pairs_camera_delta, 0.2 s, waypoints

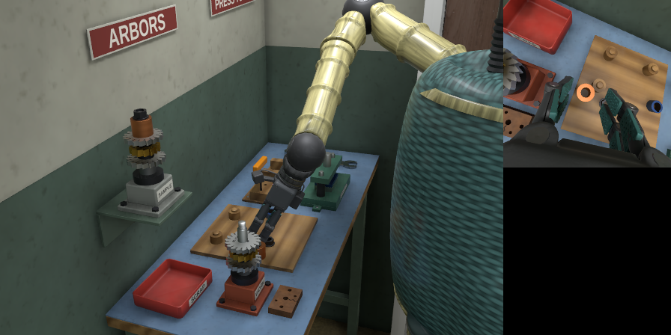R 28 141 1269, -41 76 50, 28 -42 86, 58. Camera 774, -3 -91 -42

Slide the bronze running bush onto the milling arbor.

position x=-2 y=+3 z=+2
